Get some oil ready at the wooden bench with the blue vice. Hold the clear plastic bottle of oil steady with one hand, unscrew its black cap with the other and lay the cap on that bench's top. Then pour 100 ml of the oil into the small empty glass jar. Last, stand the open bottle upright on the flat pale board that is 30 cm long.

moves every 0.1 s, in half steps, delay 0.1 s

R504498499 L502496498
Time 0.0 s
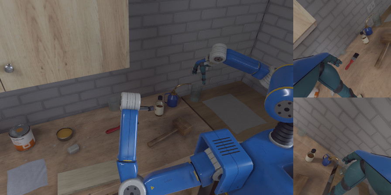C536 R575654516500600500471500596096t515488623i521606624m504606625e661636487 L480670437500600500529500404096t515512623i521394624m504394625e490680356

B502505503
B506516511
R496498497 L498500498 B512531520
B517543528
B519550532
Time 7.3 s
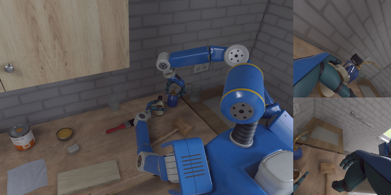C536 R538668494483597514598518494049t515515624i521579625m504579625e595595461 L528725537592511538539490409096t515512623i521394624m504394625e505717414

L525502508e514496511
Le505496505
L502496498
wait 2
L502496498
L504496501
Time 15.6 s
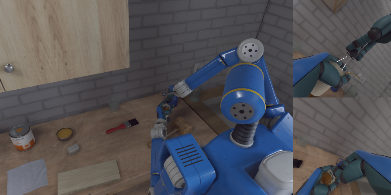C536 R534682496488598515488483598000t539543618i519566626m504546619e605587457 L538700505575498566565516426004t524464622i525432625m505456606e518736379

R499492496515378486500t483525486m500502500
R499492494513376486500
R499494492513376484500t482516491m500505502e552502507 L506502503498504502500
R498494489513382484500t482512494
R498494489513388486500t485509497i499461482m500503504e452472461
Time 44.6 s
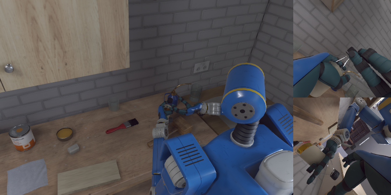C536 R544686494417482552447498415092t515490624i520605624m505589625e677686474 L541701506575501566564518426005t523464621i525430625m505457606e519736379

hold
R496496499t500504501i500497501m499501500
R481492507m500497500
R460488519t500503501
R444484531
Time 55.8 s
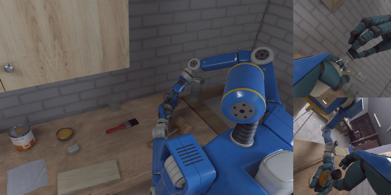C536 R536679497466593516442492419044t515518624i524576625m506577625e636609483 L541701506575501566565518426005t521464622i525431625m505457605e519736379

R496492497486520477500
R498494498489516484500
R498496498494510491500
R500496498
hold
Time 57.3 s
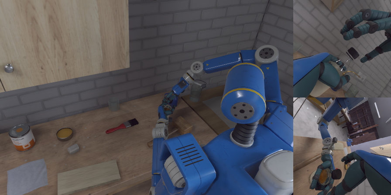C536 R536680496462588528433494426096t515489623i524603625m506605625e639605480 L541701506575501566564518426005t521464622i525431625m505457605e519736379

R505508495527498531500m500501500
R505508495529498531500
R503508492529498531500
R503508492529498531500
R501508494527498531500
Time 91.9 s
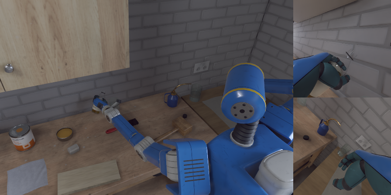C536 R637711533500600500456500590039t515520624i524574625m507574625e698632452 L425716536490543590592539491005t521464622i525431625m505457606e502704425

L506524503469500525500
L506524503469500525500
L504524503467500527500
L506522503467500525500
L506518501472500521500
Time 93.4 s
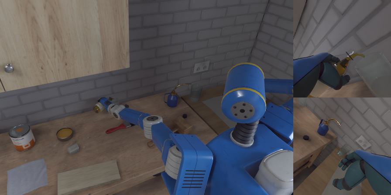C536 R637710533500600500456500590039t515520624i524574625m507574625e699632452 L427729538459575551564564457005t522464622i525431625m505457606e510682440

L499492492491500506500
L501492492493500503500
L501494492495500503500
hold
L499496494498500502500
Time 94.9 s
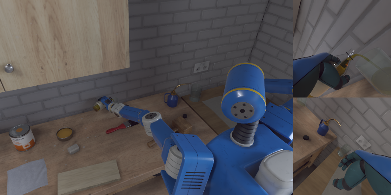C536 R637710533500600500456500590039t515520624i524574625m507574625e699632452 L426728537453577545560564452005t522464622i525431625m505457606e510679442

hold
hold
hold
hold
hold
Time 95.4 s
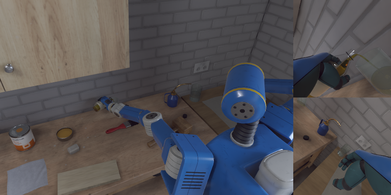C536 R637710533500600500456500590039t515520624i524574625m507574625e699632452 L426728537453577544560564452005t522464622i525431625m505457606e510679442

hold
L501494492500500502500
hold
L501496494498500502500
L499494494
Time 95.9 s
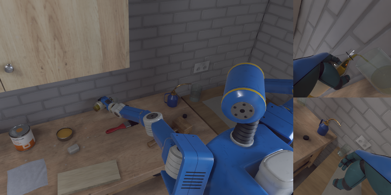C536 R637710533500600500456500590039t515520624i524574625m507574625e699632452 L426728537453576544559565452005t522464622i525431625m505457606e511679442

hold
L501494494498500502500
hold
hold
hold
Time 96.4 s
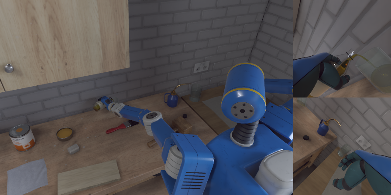C536 R637710533500600500456500590039t515520624i524574625m507574625e699632452 L426728537452576543558564451005t522464622i525431625m505457606e510678442

L499494494
hold
hold
hold
hold
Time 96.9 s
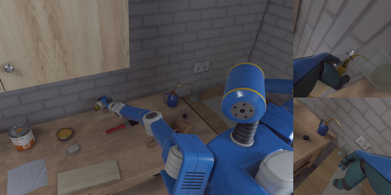C536 R637710533500600500456500590039t515520624i524574625m507574625e699632452 L426728537452576543558564451005t522464622i525431625m505457606e510678442

hold
hold
L501494494498500502500
hold
hold
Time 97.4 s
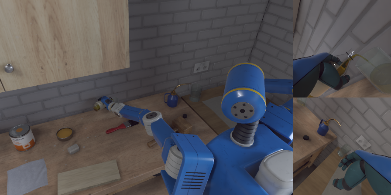C536 R637710533500600500456500590039t515520624i524574625m507574625e699632452 L426728537452576543558564451005t522464622i525431625m505457606e510678442

hold
hold
hold
L501496494498500500500
hold
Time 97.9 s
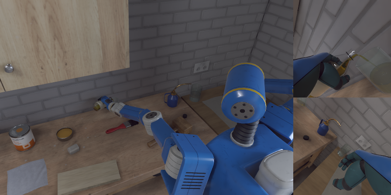C536 R637710533500600500456500590039t515520624i524574625m507574625e699632452 L426728537451576542558564450005t522464622i525431625m505457606e510678442

L499494494
hold
hold
hold
hold
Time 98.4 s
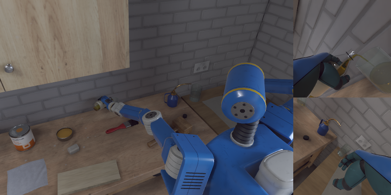C536 R637710533500600500456500590039t515520624i524574625m507574625e699632452 L426728537451577541558564449005t522464622i525431625m505457606e510677442

hold
hold
hold
hold
L501494494500500502500
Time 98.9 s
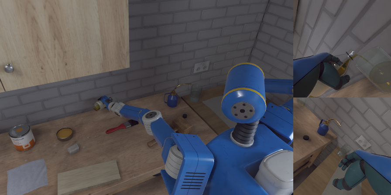C536 R637710533500600500456500590039t515520624i524574625m507574625e699632452 L426728537451577541558564449005t522464622i525431625m505457606e510677442

hold
hold
hold
hold
hold
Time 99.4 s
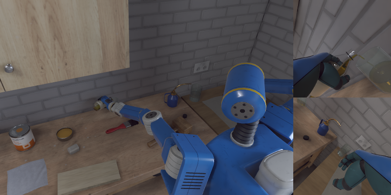C536 R637710533500600500456500590039t515520624i524574625m507574625e699632452 L426728537450577541557564449005t522464622i525431625m505457606e510677442

L501496494498500502500
hold
L501494494
hold
hold
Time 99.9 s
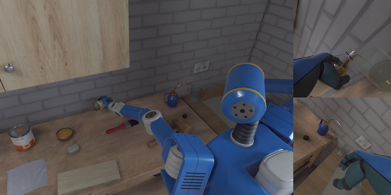C536 R637710533500600500456500590039t515520624i524574625m507574625e699632452 L426728537450577540557564449005t522464622i525431625m505457606e510677442

L501500494510500492500
L501504494519500483500
L503510496526500480500
L504506499528500479500e494528489
L504504499528500479500
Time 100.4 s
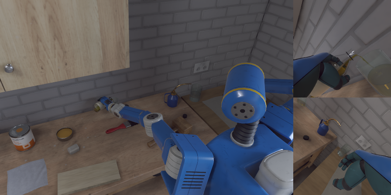C536 R637710533500600500456500590039t515520624i524574625m507574625e699632452 L426729537456576548562564455005t522464622i525431625m505457606e510681441

L503498496528500479500e497518493
L501494494526502480500
L497482491524500482500
L498480489519500485500
hold
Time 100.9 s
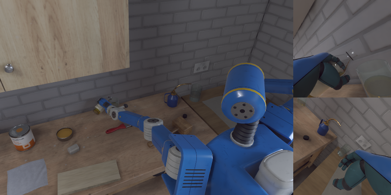C536 R637710533500600500456500590039t515520624i524574625m507574625e699632452 L427729538469570564573561469005t522464622i525431625m505457606e510686439

hold
hold
L501496496
hold
hold
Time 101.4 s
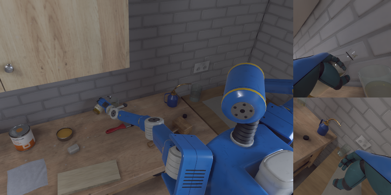C536 R637710533500600500456500590039t515520624i524574625m507574625e699632452 L427728538472568567575560472005t522464622i525431625m505457606e511685440

hold
L497488491507500493500
L496480489515500486500e500472512
L496472489524500480500e497460516
L496468489528500477500
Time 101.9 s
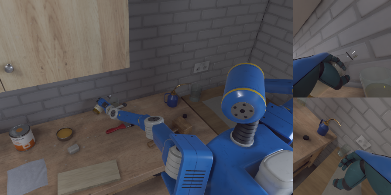C536 R637710533500600500456500590039t515520624i524574625m507574625e699632452 L427726538474566571578558474005t522464622i525431625m505457606e511682441

L494468489531500475500
L494466489531500473500
L492466486533500473500
L492464486533500475500e498494502
L492466486533500475500e498502500
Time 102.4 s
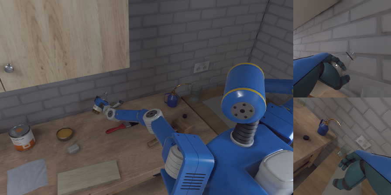C536 R637710533500600500456500590039t515520624i524574625m507574625e699632452 L426718537487549586589544488005t522464622i525431625m505457606e511675443

L493466483531500475500e502498502
L490470462530498477500e509484508
L491474437528496481500e514464513
L491482411521492485500e518448515
L493490391516488491500e516440513
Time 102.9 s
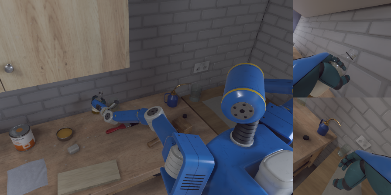C536 R637710533500600500456500590039t515520624i524574625m507574625e699632452 L424711530494527596596527499005t522464622i525431625m505457606e513671445

L493498379511488494500e510456510
L493498377511488496500e511470506
L491498377511488496500e508478503
L491498379511488494500
L489496378511488494500
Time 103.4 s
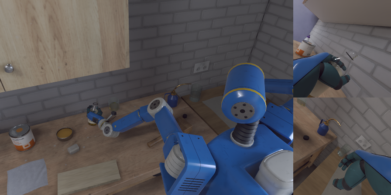C536 R637710533500600500456500590039t515520624i524574625m507574625e699632452 L422710502485516598597521511005t522464622i525431625m505457606e517661447

L489498376511488496500
L489496378511488496500
L489498376511486494500e492516497
L491496377511486494500e494520497
L491498377511488496500e493534495
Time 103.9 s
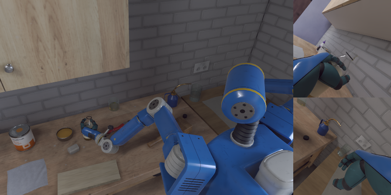C536 R637710533500600500456500590039t515520624i524574625m507574625e698632452 L419709472476508597596514523005t522464622i525431625m505457606e516661447

L491498379511488496500e487538492
L491496381511488494500
L491496381513488494500
L491498381513488494500
L493498381511488494500
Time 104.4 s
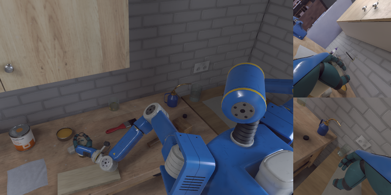C536 R637710533500600500456500590039t515520624i524574625m507574625e698632452 L417708443466501594594507534005t522464622i525431625m505457606e511668445

L492500385511488496500e451520479
L493512403509490495500e452524475
L493526424507492497500e462534475
L496540455504496499500e485544481
L499546482e502546486
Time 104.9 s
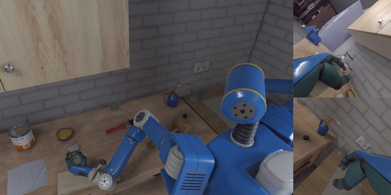C536 R637710533500600500456500590039t515520624i524574625m507574625e698632452 L414711417457494590590500543005t522464622i525431625m505457606e500675439

L501538496e510536492
L500528498e509526494
L500514498e507514497
hold
hold
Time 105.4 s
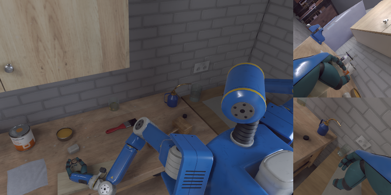C536 R637710533500600500456500590039t515520624i524574625m507574625e698632452 L414719415457493590590500543005t522464622i525431625m505457606e501683436

L498500498500498498500t496516501i502485500m500485512
Lt494531503i502478501m500481513
Lt493535503i501477500m501480512
Lt495530500i500484499m501478509
L500498498t496518499i497493500m500477507
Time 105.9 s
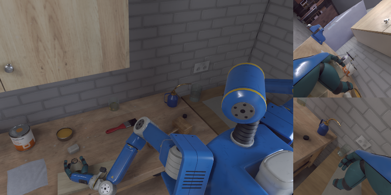C536 R637710533500600500456500590039t515520624i524574625m507574625e698632452 L414720415456494590590499544051t516491625i527410626m505439618e501683437

Lt497512498i496498501m499476505
Li496499501m499475502
Li497497500m499477499
Li499495499
Li500494499
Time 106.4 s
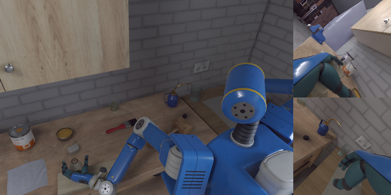C536 R637710533500600500456500590039t515520624i524574625m507574625e698632452 L414719415456494590590499544095t512511623i522402626m505401626e501683437

Li500495499m500498500
Li500497499
hold
hold
Li499496498
